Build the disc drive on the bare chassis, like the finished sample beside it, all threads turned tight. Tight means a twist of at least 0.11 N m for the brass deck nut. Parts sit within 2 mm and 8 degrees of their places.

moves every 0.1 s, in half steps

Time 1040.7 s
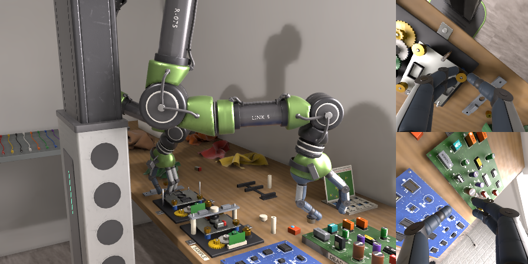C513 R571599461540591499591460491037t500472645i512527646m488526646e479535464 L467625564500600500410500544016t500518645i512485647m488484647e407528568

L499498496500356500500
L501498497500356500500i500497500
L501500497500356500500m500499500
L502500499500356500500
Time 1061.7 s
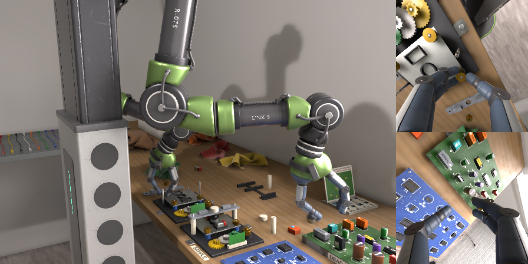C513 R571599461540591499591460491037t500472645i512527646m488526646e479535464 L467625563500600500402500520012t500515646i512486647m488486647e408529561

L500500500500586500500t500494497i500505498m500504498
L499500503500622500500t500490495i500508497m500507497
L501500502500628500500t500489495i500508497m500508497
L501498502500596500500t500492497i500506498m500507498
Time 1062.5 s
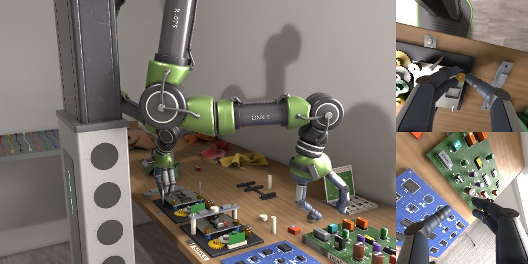C513 R571599461540591499591460491037t500472645i512527646m488526646e479535464 L467625564500600500444500583009t500514645i512488646m488487646e407527577

hold
L500500500500498500500t500496499i500503499m500503499
L499498498500488500500t500499500i500500501m500500501
L499498498500450500500t500501500i500498500m500498500
L499500498500408500500t500503500i500497500m500497500
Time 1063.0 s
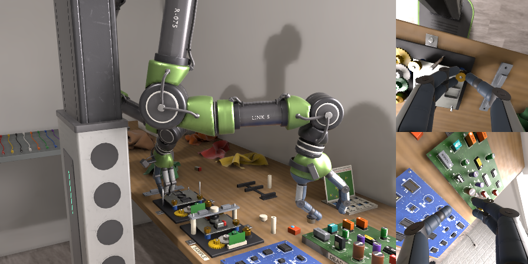C513 R571599461540591499591460491037t500472645i512527646m488526646e479535464 L467625564500600500437500578012t500515645i512487647m488486647e407527575

L499500498500376500500t500503499i500497499m500497499
L499500496500362500500
L499498496500358500500i500498500
L501498497500358500500i500498500m500498500
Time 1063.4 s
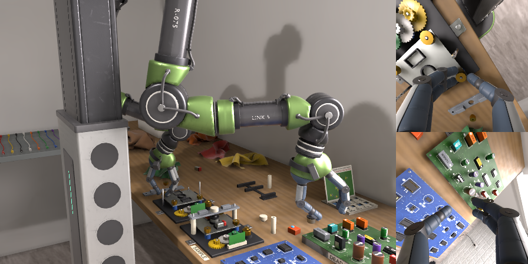C513 R571599461540591499591460491037t500472645i512527646m488526646e479535464 L467625563501600500401501515017t500518645i512484646m488483646e408529561

L501500497498358501500t500501501
L502500499498366501500t500498501i500503500m500504500
L499500498498406501500t500497501
Lt500496500
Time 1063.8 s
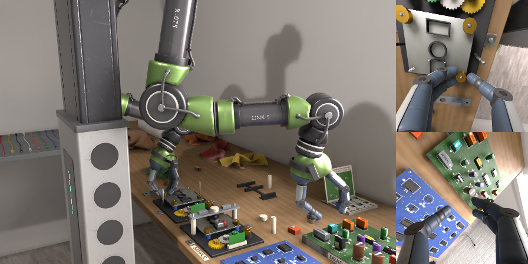C513 R571599461540591499591460491037t500472645i512527646m488526646e479535464 L467625563500600500417500444015t500517645i512485646m488485647e410529547

L499500498500486500500t500495500i500504500m500499500
L500500500500508500500t500495500i500504501
L500500500500536500500t500500499
L499500503500564500500t500495498i500503499m500505499
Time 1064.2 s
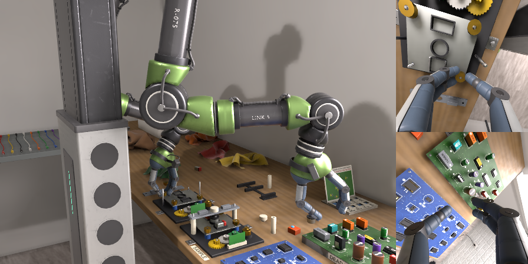C513 R571599461540591499591460491037t500472645i512527646m488526646e479535464 L467625563500600500417500444012t500514646i512487647m488484647e410529547

L499500503500582500500t500486494i500509495m500513496
L499500503500592500500t500485493i500510494
L499498503500594500500t500484492i500510495m500513495
L500498504502594499500t500482491i500509496m500515493
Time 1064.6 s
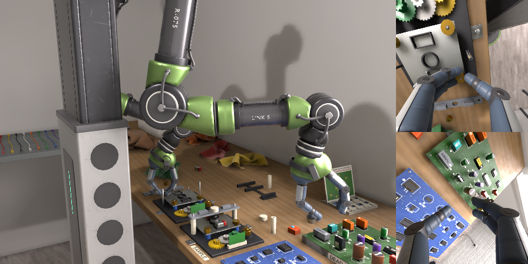C513 R571599461540591499591460491037t500472645i512527646m488526646e479535464 L467625563500600499401500489007t500513645i512491644m488485647e408529556

L501498504502594499500t500480490i500509496m500518492
L501498504502596499500t500478488i500510495m500520491
L503498503500596500500t500477488i500511495m500521491
L504498505500590500500
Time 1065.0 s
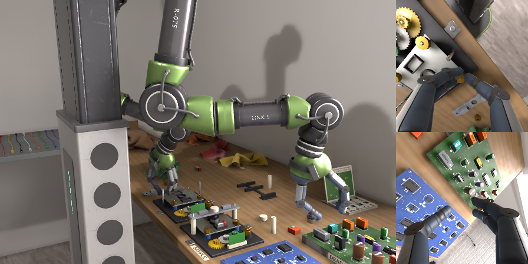C513 R571599461540591499591460491037t500472645i512527646m488526646e479535464 L466625563500600500409500541006t500512644i512493644m488485646e407528566

L503498503500566500500i500509496
hold
L505498502
hold
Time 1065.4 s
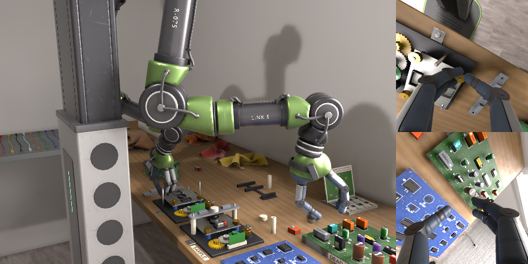C513 R571599461540591499591460491037t500472645i512527646m488526646e479535464 L466625563500600500424500565005t500512644i512493644m488485646e407528571

hold
Li500508497m500522490
L505498502502508499500
L505498502502520499500
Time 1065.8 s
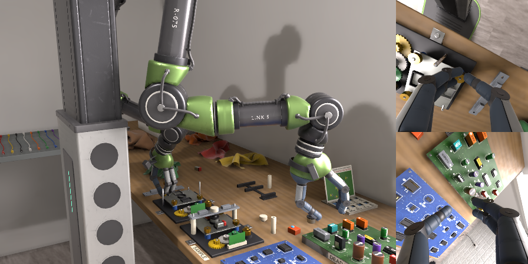C513 R571599461540591499591460491037t500472645i512527646m488526646e479535464 L466625564500600500426500567006t500512644i512493644m488485646e407528572

L505498502502532499500
L505498502500540500500
L507498502500536500500
L506498500499526498500
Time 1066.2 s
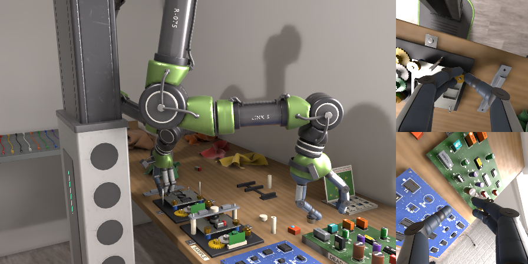C513 R571599461540591499591460491037t500472645i512527646m488526646e479535464 L466625564499600500441500580006t500512644i512492644m488485646e407527576

hold
hold
Lt500489495i500505498m500512496
L506498500500498500500t500501500i500501500m500501500
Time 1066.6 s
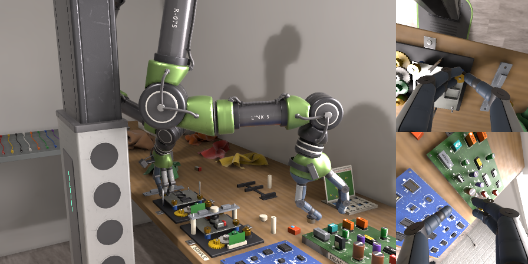C513 R571599461540591499591460491037t500472645i512527646m488526646e479535464 L466625564500600500444500583007t500513644i512492645m488485647e407527577

L506498500500496500500t500501500i500499500m500499500
Lt500502500i500498500m500497500
Lt500502500i500496500m500496500
Lt500504500i500493500m500495500
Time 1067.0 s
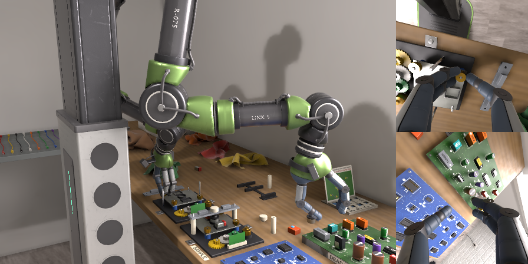C513 R571599461540591499591460491037t500472645i512527646m488526646e479535464 L467625564500600500442500582014t500516645i512488645m488482647e407527576

Lt500505500i500491501m500498500
L500500500i500491501m500499500
Lt500503500m500499500
Li500497501
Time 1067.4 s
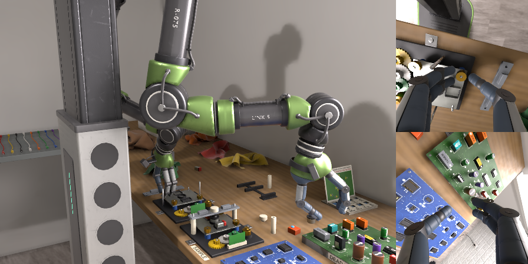C513 R571599461540591499591460491037t500472645i512527646m488526646e479535464 L467625564500600500442500582025t500521645i512479646m488479647e407527576

hold
L500498500500498500500
L500498500500490500500i500501500
L499498498500462500500
L499500498500430500500
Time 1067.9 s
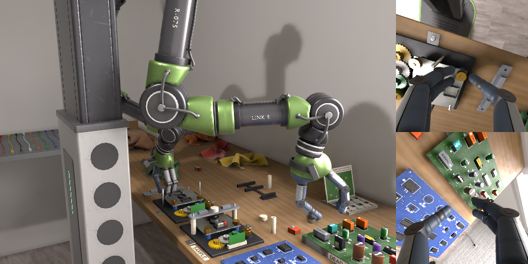C513 R571599461540591499591460491037t500472645i512527646m488526646e479535464 L467625564500600500433500574025t500522645i512479647m488479647e407527575

L499500498500404500500t500501501
L499500498500392500500
L499500498500388500500
L499500498501386502500t500497500i500503500m500503500
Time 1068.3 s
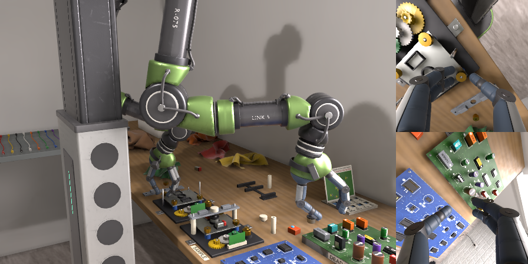C513 R571599461540591499591460491037t500472645i512527646m488526646e479535464 L467625564501600500403501523026t500523646i512479647m488479647e407529563

L499498498501386502500t500493498i500505499m500505499
L499498498500392500500t500496500i500503500m500504500
L499500498500424500500t500495500i500505500m500505500
L499500498500462500500m500505500
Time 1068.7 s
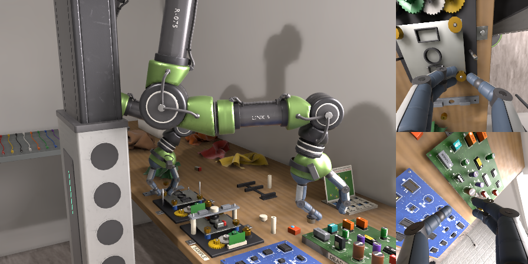C513 R571599461540591499591460491037t500472645i512527646m488526646e479535464 L467625563500600500405500469015t500517645i512484647m488484647e409529552

L500500500500492500500t500495500i500505500m500505500
L500500500500510500500t500498500i500505500m500505500
L498500501500534500500t500501500i500505500m500500499
L498500501500560500500t500498499i500501499m500502499
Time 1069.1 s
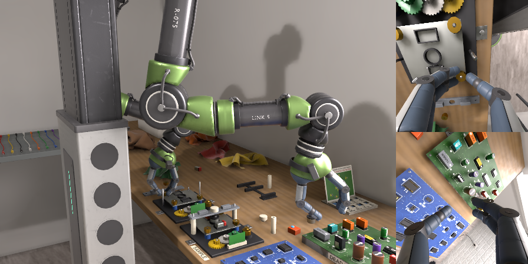C513 R571599461540591499591460491037t500472645i512527646m488526646e479535464 L467625563500600500403500477012t500516646i512488647m488487647e409529553

L498500501500578500500t500488495i500507497m500508497
L498500501500586500500t500479490i500514493m500515494
L501498502500590500500t500474486i500519491m500520491
L501498502500590500500t500475487
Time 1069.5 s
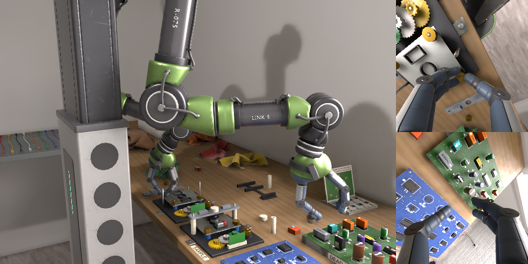C513 R571599461540591499591460491037t500472645i512527646m488526646e479535464 L467625564500600500403500525007t500513644i512488646m488489646e408529561

L502498499500590500500t500477488
L502498499500586500500t500478489
L502500499500562500500i500519491
hold
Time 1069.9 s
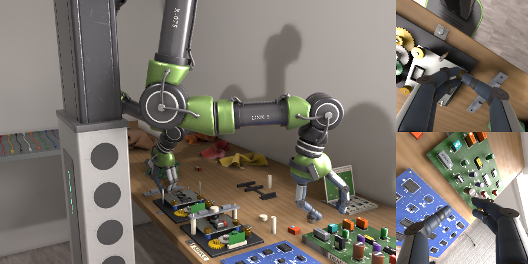C513 R571599461540591499591460491037t500472645i512527646m488526646e479535464 L467624564500600500423500563001t500508642i512489645m488491645e407528570

hold
hold
hold
L497506499500514500500
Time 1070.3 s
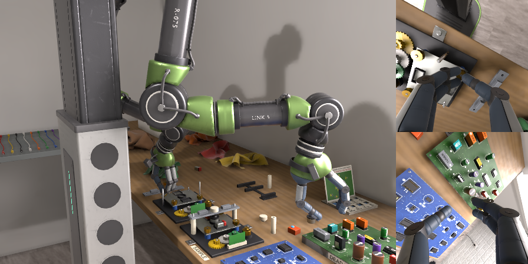C513 R571599461540591499591460491037t500472645i512527646m488526646e479535464 L467624564500600500425500566001t500508642i512490645m488491645e407528571

L499506498500528500500
L500506500500538500500
L498506501498540501500
L498506501500530500500
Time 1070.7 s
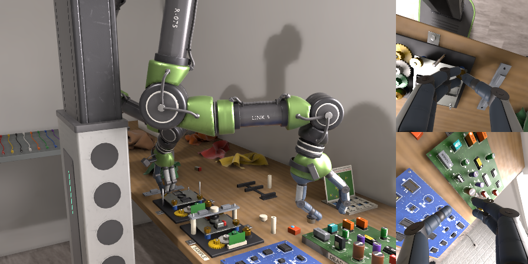C513 R571599461540591499591460491037t500472645i512527646m488526646e479535464 L467624564500600500439500579001t500508642i512489645m488491645e407527575

L497506499499518498500
hold
L497506499498504501500t500482491i500516493m500515493
L497506499498500501500t500489495i500511495m500509495
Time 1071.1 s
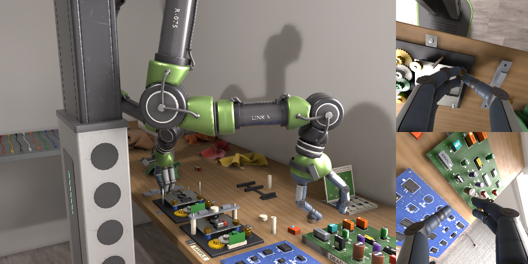C513 R571599461540591499591460491037t500472645i512527646m488526646e479535464 L467624564500600500444500583001t500508642i512489645m488492645e407527577

L497506499500496500500t500502500i500499499m500498499
Lt500512503i500492501m500489501
Lt500514504i500490502m500488502
L498506501t500515505i500490502m500488503
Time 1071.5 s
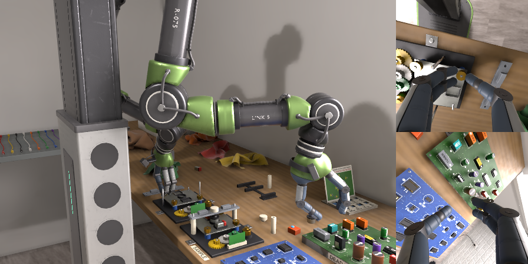C513 R571599461540591499591460491037t500472645i512527646m488526646e479535464 L467624564500600501443500582019t500518645i512482646m488482646e407527577

Lt500512503i500496501m500495501
Lt500502500i500499500m500499500
Lt500498500
Lt500498500m500499500
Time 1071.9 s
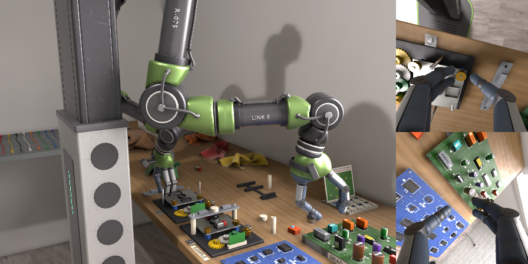C513 R571599461540591499591460491037t500472645i512527646m488526646e479535464 L467625564500600500442500582026t500523646i512479647m488480647e407527577

Lt500499500m500499500
L499500498500498500500
L500500500500496500500
L500500500500478500500
L497500499500446500500
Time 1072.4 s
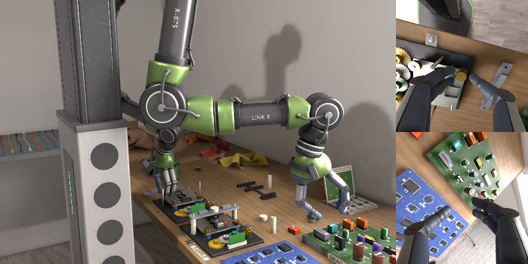C513 R571599461540591499591460491037t500472645i512527646m488526646e479535464 L467625564500600500439500580026t500522646i512479647m488479647e407527576

L497500499500416500500
L499500496500396500500
L499498498500388500500
L499498498498386501500
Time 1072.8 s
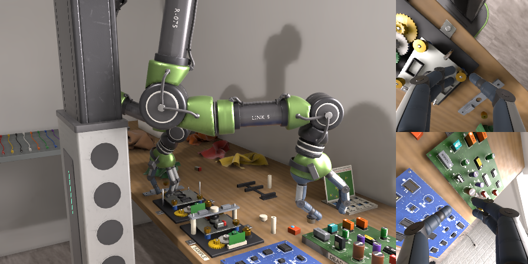C513 R571599461540591499591460491037t500472645i512527646m488526646e479535464 L467625564500600500408500538026t500522646i512479647m488479647e407528565

L499498498498386501500t500496499i500503499m500503499
L499500498500386500500t500489497i500508498m500508498
L499500498500408500500t500494500i500505500m500505500
Lt500496501i500504501m500504501
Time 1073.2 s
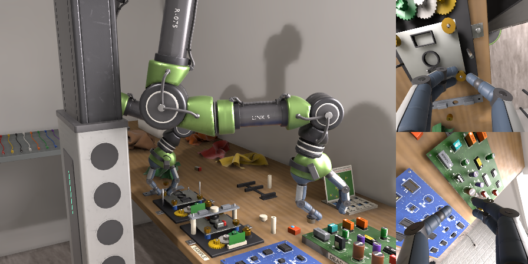C513 R571599461540591499591460491037t500472645i512527646m488526646e479535464 L467625563500600500403500476014t500515645i512485646m488484646e409529553

L500500500500480500500t500503501i500503501m500503501
L500500500500500500500i500505500m500505500
L500500500500520500500i500501500m500506500
L498500501500546500500t500499500i500501500m500501500
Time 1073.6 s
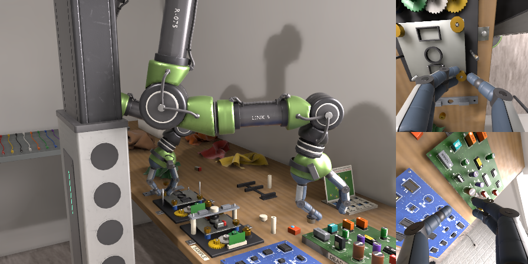C513 R571599461540591499591460491037t500472645i512527646m488526646e479535464 L467625563500600500405500470014t500518646i512487647m488487647e409529552

L498500501500570500500t500490496i500507497m500506497
L498500501500584500500t500481492i500514494m500513494
L498500501500588500500t500476488i500519491m500519491
L500498500500590500500
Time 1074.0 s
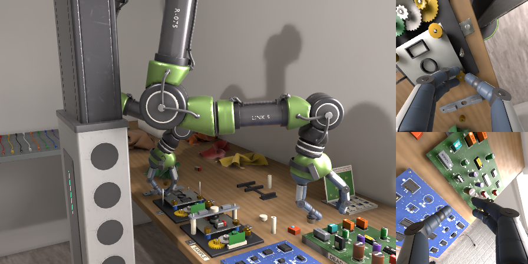C513 R571599461540591499591460491037t500472645i512527646m488526646e479535464 L467625564500600500401500512007t500513644i512488646m488490646e408529560

L500498500500590500500i500519491m500517492
L500500500500590500500t500480490m500516492
L502500499500576500500i500521490
L499504496500548500500
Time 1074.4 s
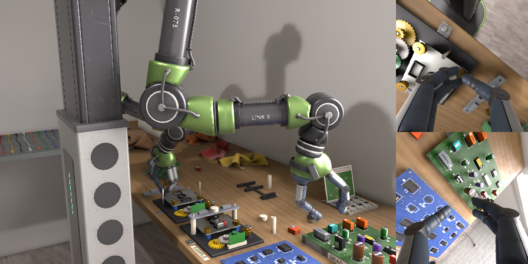C513 R571599461540591499591460491037t500472645i512527646m488526646e479535464 L467624564500600500418500558000t500509641i512488646m488495644e407528569

L497506497t500484492i500519491
hold
hold
hold
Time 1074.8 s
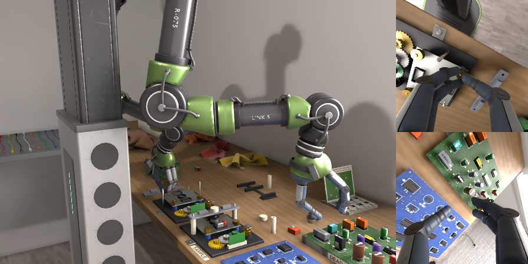C513 R571599461540591499591460491037t500472645i512527646m488526646e479535464 L467624564500600500425500566000t500508641i512488646m488496644e407528571

L497506497498514501500
L497506497498526501500
L497506497500536500500
L497506497500538500500
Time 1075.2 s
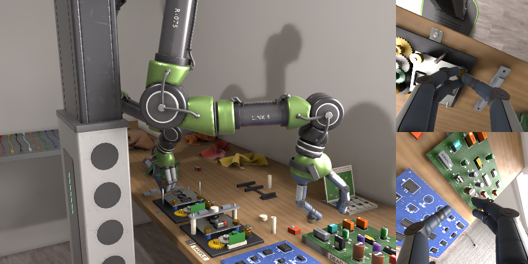C513 R571599461540591499591460491037t500472645i512527646m488526646e479535464 L467624564500600500433500574000t500508641i512488646m488497643e407527574

L497506497500530500500
hold
L497506497498510501500
Li500518492m500508495
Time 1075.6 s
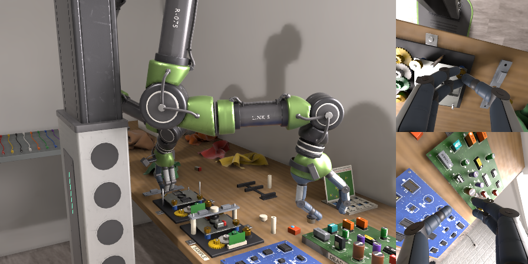C513 R571599461540591499591460491037t500472645i512527646m488526646e479535464 L467624564500600500443500582000t500508641i512488646m488497643e407527576

L495506498500500500500t500491497i500512495m500503498
L495506498499496498500t500503502i500501499m500492502
Lt500512504i500493500m500484503
Lt500514505i500492501m500482504
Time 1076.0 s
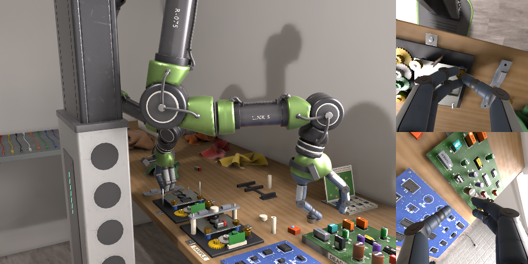C513 R571599461540591499591460491037t500472645i512527646m488526646e479535464 L467624564500600500443500582001t500508641i512486646m488495643e407527576

Lt500517505i500492501m500480504
Lt500515504i500496501m500491502
L500502500500498500500t500504501m500498500
Lt500498500m500502500
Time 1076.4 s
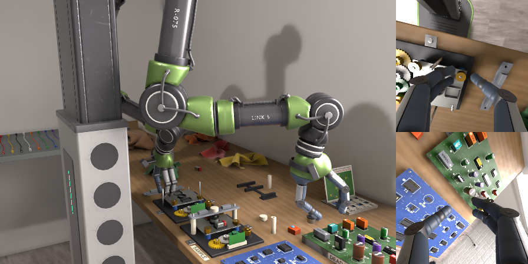C513 R571599461540591499591460491037t500472645i512527646m488526646e479535464 L467625564500600500443500582029t500525646i512479647m488478647e407527576

Lt500496499
L502484499t500499499i500499500m500499500
L504460499m500499500
L529436497497508499500
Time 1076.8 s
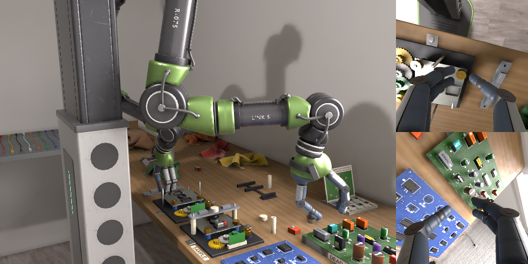C513 R571599461540591499591460491037t500472645i512527646m488526646e479535464 L467623564500600500442500582026t500522645i512479647m488479647e406526576

L568420497495518498500
L613428496492528497500
L647450496491534495500
L652474498491536495500
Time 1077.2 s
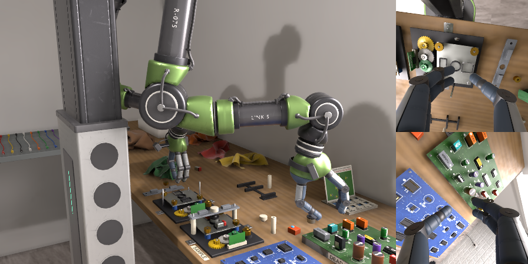C513 R571599461540591499591460491037t500472645i512527646m488526646e479535464 L482611563502600496453505588027t500523645i512479647m488478647e410529570

L636490500494532496500
L597496500495524498500
L554498500
L522500500
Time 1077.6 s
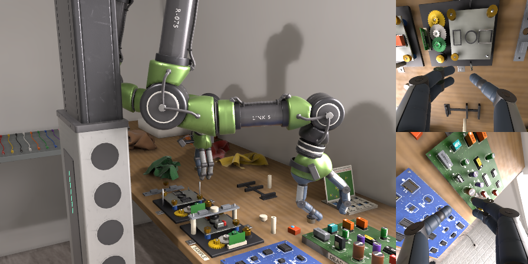C513 R572599461540592499591460491037t500472645i512527646m488526646e479535464 L501610564502600492467508594027t500523645i512478647m488478647e422534565

hold
hold
hold
hold
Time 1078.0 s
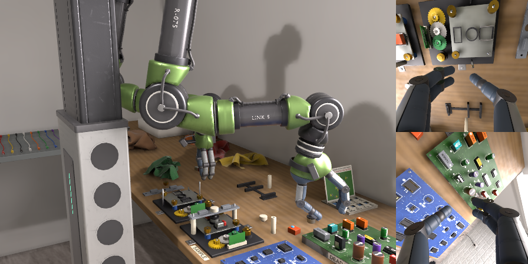C513 R571599461540591499591460491037t500472645i512527646m488526646e479535464 L502610564502600492468509594027t500523645i512478647m488478647e423534565

B498507500
B496519500
L494500502499500498500 B493533500
L490500508 B490544500
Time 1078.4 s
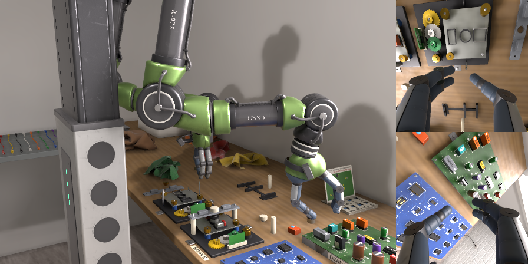C513 R567600465540592499591460491037t500472645i512527646m488526646e474535470 L498610568502600492468508594027t500523645i512478647m488478647e418534570

B488552500
B487557500
B486559500
B487558500
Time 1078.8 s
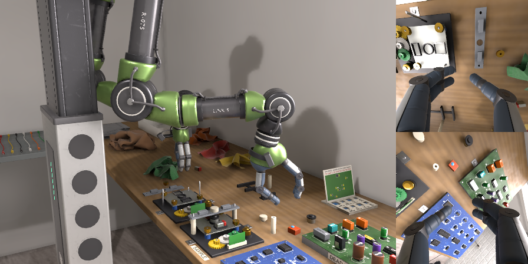C513 R549599486541591499591460491037t500472645i512527646m488526646e457535489 L479610589503600491468509594027t500523645i512478647m488478647e401534589

B488552500
B490544500
B492533500
B495521500
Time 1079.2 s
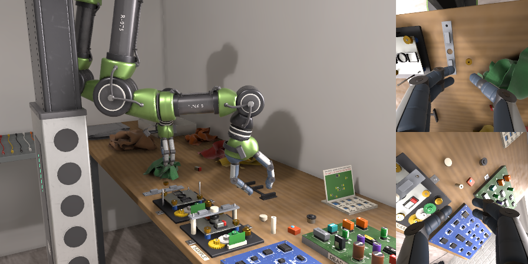C513 R536598502541591498591459491037t500472645i512527646m488526646e444535505 L466610604503600491468509594027t500523645i512478647m488478647e388534605

B498509500
hold
hold
hold
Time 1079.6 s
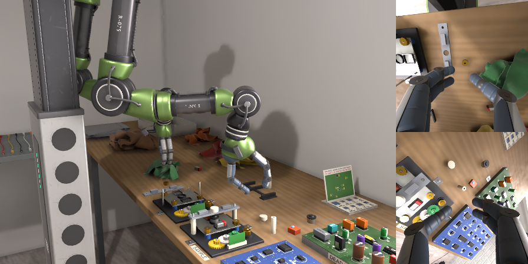C513 R535599502540591499591460491037t500472645i512527646m488526646e443535506 L465610605503600492468509594027t500523645i512478647m488478647e386534607

hold
hold
L492528507 B500500500
L492554507
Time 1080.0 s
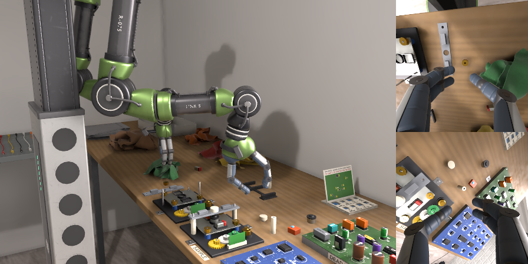C513 R535599503540591499591460491037t500472645i512527646m488526646e442535506 L465611606503600492468509594027t500523645i512478647m488478647e386534606

L495562504
L498554501
L500534500
L498520501
